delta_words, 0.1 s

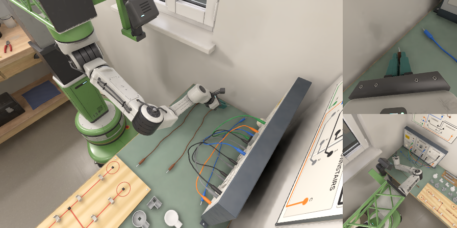R 286 793 625, 75 64 15, 20 0 -98, 10. Base. Camera 1691, -2 81 58, 100 2 0

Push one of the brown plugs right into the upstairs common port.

R left 22 up 51 near 20 cw 4 close 10 B500500500
